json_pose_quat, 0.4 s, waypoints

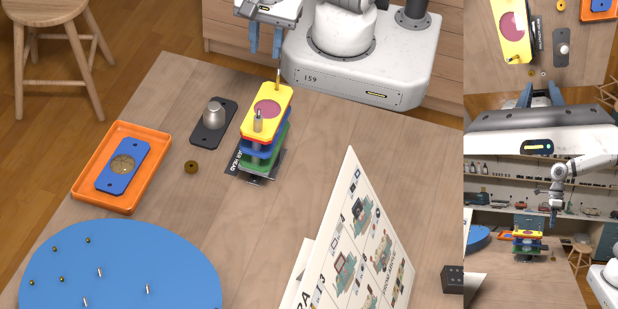R 395 -92 177, 1 1 -100, -3 -100 -1, 32. Camera 1325 142 1011, -61 -19 -76, -32 95 2
{"arm": {"position": [0.395, -0.092, 0.177], "rotation": [0.003, -1.000, 0.016, -0.003], "gripper": 0.032}}

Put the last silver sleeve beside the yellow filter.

{"arm": {"position": [0.371, -0.099, 0.059], "rotation": [0.002, -1.000, 0.020, -0.002]}}
